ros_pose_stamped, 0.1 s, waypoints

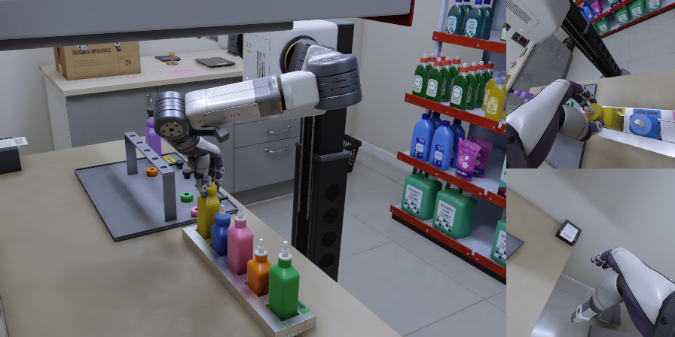R 491 -434 325, 0 0 -100, 100 0 0, 96, tips 15 -12 123, 21 106 124, 4 106 125, -13 107 122, -28 104 102. L 423 353 144, 1 0 -100, 78 63 1, 29, tips 22 -26 124, 25 -73 126, 4 -67 124, -10 -43 56, -22 -42 51. Base. Camera 792 1346 640, -40 -83 -39, -90 43 1
right_pose: {position: {x: 0.4914, y: -0.4344, z: 0.3249}, orientation: {x: -0.707, y: -0.707, z: 0.000, w: 0.000}}
right_gripper: {position: 0.0960}
right_thumb: {thumb_x: 0.0150, thumb_y: -0.0120, thumb_z: 0.1231}
right_index: {index_x: 0.0211, index_y: 0.1056, index_z: 0.1242}
right_middle: {middle_x: 0.0040, middle_y: 0.1063, middle_z: 0.1253}
right_ring: {ring_x: -0.0125, ring_y: 0.1067, ring_z: 0.1216}
right_little: {little_x: -0.0281, little_y: 0.1044, little_z: 0.1022}
left_pose: {position: {x: 0.4234, y: 0.3532, z: 0.1439}, orientation: {x: 0.431, y: 0.902, z: 0.001, w: 0.003}}
left_gripper: {position: 0.0288}
left_thumb: {thumb_x: 0.0219, thumb_y: -0.0260, thumb_z: 0.1240}
left_index: {index_x: 0.0252, index_y: -0.0727, index_z: 0.1257}
left_middle: {middle_x: 0.0045, middle_y: -0.0668, middle_z: 0.1242}
left_ring: {ring_x: -0.0102, ring_y: -0.0428, ring_z: 0.0556}
left_little: {little_x: -0.0219, little_y: -0.0419, little_z: 0.0508}
base: {forward: 0.0000, left: 0.0000, turn_left: 0.000}

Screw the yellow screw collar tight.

right_pose: {position: {x: 0.4918, y: -0.4336, z: 0.3249}, orientation: {x: -0.707, y: -0.707, z: 0.000, w: 0.000}}
right_thumb: {thumb_x: 0.0149, thumb_y: -0.0120, thumb_z: 0.1231}
left_pose: {position: {x: 0.4220, y: 0.3530, z: 0.1676}, orientation: {x: 0.429, y: 0.903, z: 0.001, w: 0.005}}
left_gripper: {position: 0.0456}
left_thumb: {thumb_x: 0.0169, thumb_y: -0.0175, thumb_z: 0.1240}
left_index: {index_x: 0.0242, index_y: -0.0781, index_z: 0.1253}
left_middle: {middle_x: 0.0049, middle_y: -0.0759, middle_z: 0.1252}
left_ring: {ring_x: -0.0102, ring_y: -0.0412, ring_z: 0.0608}
left_little: {little_x: -0.0214, little_y: -0.0398, little_z: 0.0544}
base: {forward: 0.0001, left: -0.0004, turn_left: 0.000}
